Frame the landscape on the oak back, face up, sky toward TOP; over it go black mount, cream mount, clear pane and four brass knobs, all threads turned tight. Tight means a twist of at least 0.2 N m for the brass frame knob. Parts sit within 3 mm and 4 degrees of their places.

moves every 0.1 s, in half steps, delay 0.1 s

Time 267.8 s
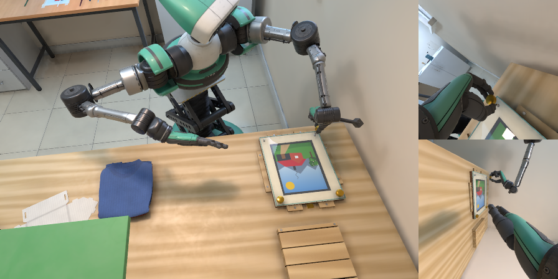C555 R480682353533564431591499542030t555604574i527644597m505653602r482645597l460623585e372665414 L598714407500600500465500406017t516470624i524438625m507440625r490457556l478458551e583649465

hold
hold
L500510500
L500522498
L500522498
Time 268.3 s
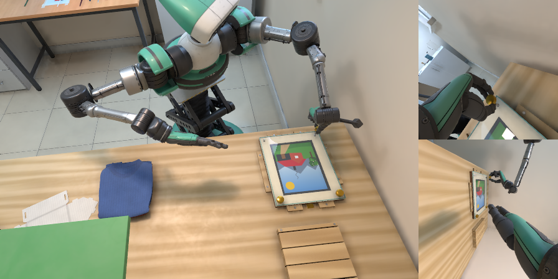C555 R480682353533564431591499542030t555604574i527644597m505653602r482645597l460623585e372665414 L598715407500600500465500406017t516470624i524438625m507440625r490457556l478458551e583649465

L500514500t503481494i498511496m499511495
L498510500
L498510500
L500506500
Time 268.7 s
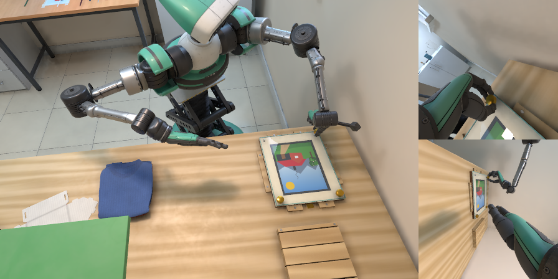C555 R480682353533564431591499542030t555604574i527644597m505653602r482645597l460623585e372665414 L597718407500600500465500406016t517471624i524438625m506440625r490457556l478458551e583651465

hold
hold
L496504499502500500500
L491504498t500480494m499509496
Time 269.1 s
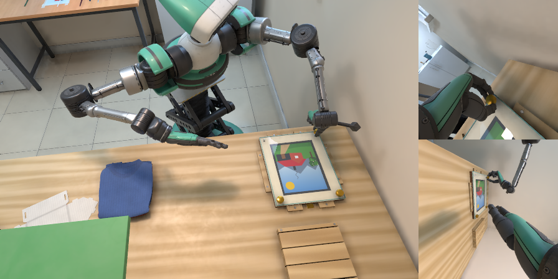C555 R480682353533564431591499542030t555604574i527644597m505653602r482645597l460623585e372665414 L597718407500600500465500406016t517471624i524438625m506441625r490457556l478458551e583652465

L489504498
L489504498
L494504501
L499504504
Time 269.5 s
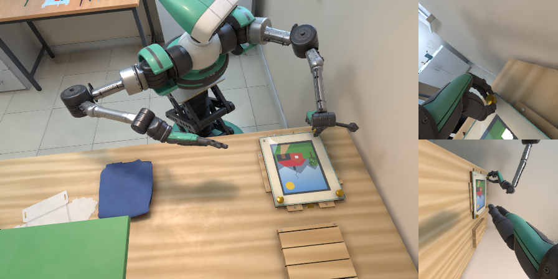C555 R480682353533564431591499542030t555604574i527644597m505653602r482645597l460623585e372665413 L596718407501600500466500406016t517470624i524437625m505441625r490457556l478458551e582652464

L503504503
L505504503
L506504499
L505504497
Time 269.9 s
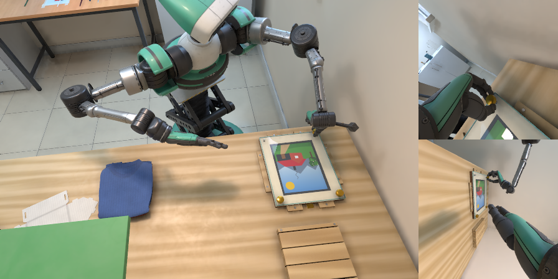C555 R480682353533564431591499542030t555604574i527644597m505653602r482645597l460623585e372665414 L596718407500600500465500406016t516471624i524438625m505441625r490457556l478458551e583652464

L501504496
L497504497
L496508499
L499506504
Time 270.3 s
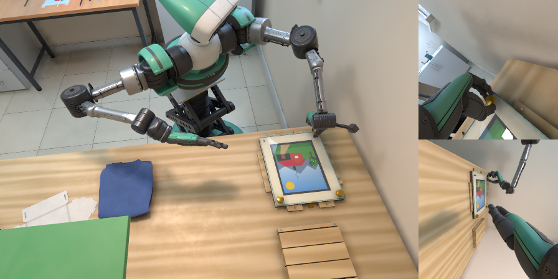C555 R480682353533564431591499542030t555604574i527644597m505653602r482645597l460623585e372665414 L596719406500600500466500406016t515470624i524438625m505441625r490457556l478458551e582652464

hold
hold
L499502502
Lt501480493m500508497
L499502502500508502500
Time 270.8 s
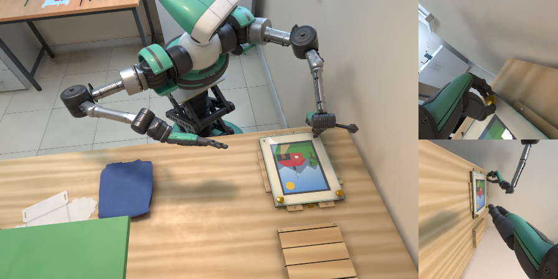C555 R480682353533564431591499542030t555604574i527644597m505653602r482645597l460623585e372665414 L596720406500600500465500406016t515471624i524438625m505441625r490457556l478458551e583652464

L500502502500550502500
L504502499500594502500e520462540
L504502499500616500500
L504502501500622500500
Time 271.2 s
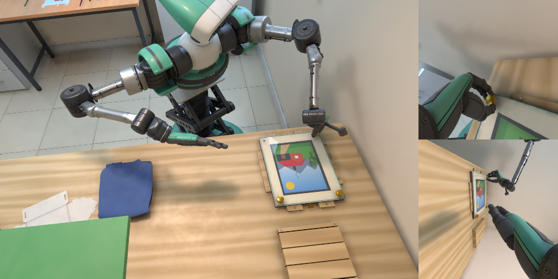C555 R480682353533564431591499542030t555604574i527644597m505653602r482645597l460623585e372665414 L597720406500600500428500430016t515471624i524438625m505441625r490457556l478458551e585649468

L504502501500622502500e537470584
L504504499502622501500
L502504500500622502500e540510604
L502504500500622502500
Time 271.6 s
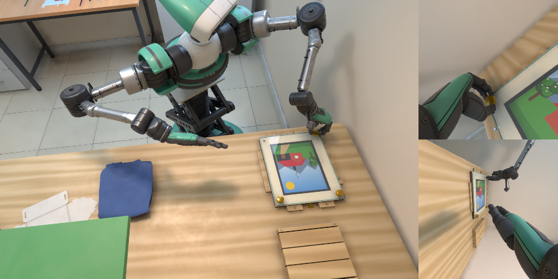C555 R480682353533564431591499543030t555604574i527644597m505653602r482645597l460623585e372664414 L597720406500600501401500511016t515471624i524439625m505441625r490457556l478458551e592642484

L502506500500620502500
L502506500500616502500e519544596
L502506501500604502500
L502506501499592502500
